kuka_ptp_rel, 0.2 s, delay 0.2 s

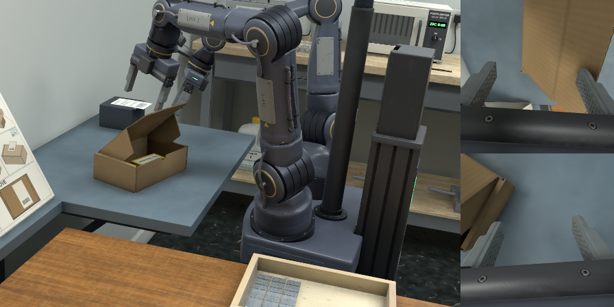R joints -59 18 -38 104 -5 46 -4, 459 -58 141, 35 21 -91, 46 -89 -3, 77. L joints -27 6 -5 93 -23 71 -76, 448 163 220, 31 -5 -95, -93 17 -31, 90. Torso joints 329. Base. Camera -246 1470 617, 31 -89 -34, -93 -36 9

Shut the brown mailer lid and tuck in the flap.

R: PTP_REL {A1 11.36, A2 9.89, A3 8.31, A4 -13.44, A5 6.69, A6 8.36, A7 -18.56}
R: GRIP(100.3)
L: PTP_REL {A1 0.40, A2 -2.08, A3 -0.20, A4 6.21, A5 -0.87, A6 -4.02, A7 1.29}
L: GRIP(90.3)
